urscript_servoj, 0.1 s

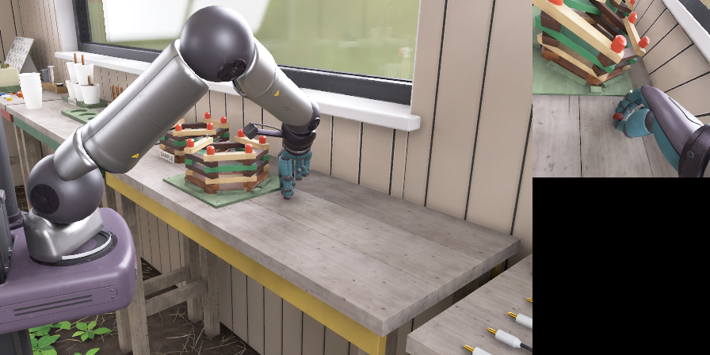R joints 35 50 63 99 -19 34 -50, 528 175 18, 0 0 -100, 31 95 0, 9, tips 16 39 124, 22 65 126, 4 62 125, -10 40 66, -22 39 60. Torso joints 517. Base. Camera 91 -819 422, 34 88 -32, 93 -36 -1
servoj([0.6190, 0.8662, 1.1038, 1.7232, -0.3229, 0.5975, -0.8666])
rq_move(230)
set_thumb([0.016, 0.039, 0.124])
set_index([0.022, 0.065, 0.126])
set_middle([0.004, 0.062, 0.125])
set_ring([-0.010, 0.040, 0.066])
set_little([-0.022, 0.039, 0.060])
set_torso([0.517])
set_base([0.000, 0.000, 0.0000])

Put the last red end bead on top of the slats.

servoj([0.6295, 0.8474, 1.1215, 1.7179, -0.3113, 0.6202, -0.8630])
rq_move(255)
set_thumb([0.015, 0.053, 0.119])
set_index([0.021, 0.058, 0.124])
set_middle([0.005, 0.055, 0.122])
set_little([-0.021, 0.039, 0.060])
